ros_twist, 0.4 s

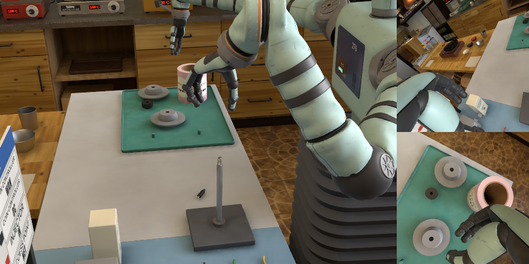R 519 -550 255, 24 66 -71, -18 -69 -70, 22, tips 12 22 104, 18 56 106, 3 57 105. L 440 331 437, -8 -15 -99, -87 50 0, 50, tips 13 -8 105, 18 -71 105, 4 -70 105. Base. Camera 501 1094 776, -4 -89 -46, -100 5 -1

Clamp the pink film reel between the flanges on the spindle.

right_twist: {linear: {x: 0.012, y: 0.017, z: -0.004}, angular: {x: 0.03, y: 0.11, z: -0.09}}
right_gripper: {position: 0.022}
right_thumb: {thumb_x: 0.000, thumb_y: 0.000, thumb_z: 0.000}
right_index: {index_x: 0.000, index_y: 0.000, index_z: 0.000}
right_middle: {middle_x: 0.000, middle_y: 0.000, middle_z: 0.000}
left_twist: {linear: {x: 0.000, y: 0.001, z: 0.000}, angular: {x: 0.00, y: 0.00, z: 0.00}}
left_gripper: {position: 0.050}
left_thumb: {thumb_x: 0.000, thumb_y: 0.000, thumb_z: 0.000}
left_index: {index_x: 0.000, index_y: 0.000, index_z: 0.000}
left_middle: {middle_x: 0.000, middle_y: 0.000, middle_z: 0.000}
cmd_vel: {linear: {x: 0.000, y: 0.000}, angular: {z: 0.000}}
